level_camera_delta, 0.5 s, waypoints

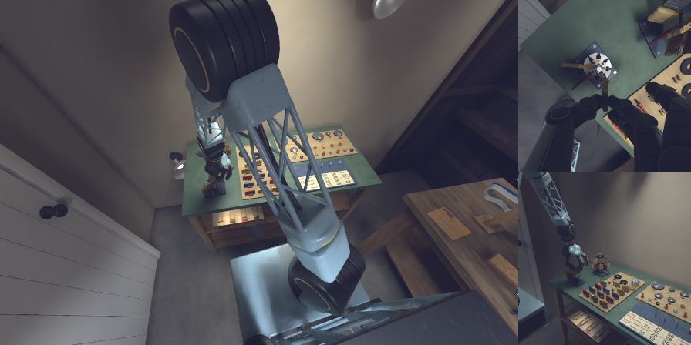R -198 755 563, -6 99 15, 53 -10 84, 3, tips 0 -13 176, 30 79 178, 0 13 179, -30 19 178. Camera 904, 0 79 62, 100 0 0

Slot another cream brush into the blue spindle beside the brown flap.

R490506485499506500497t500511495i500501500m500486494r500500500
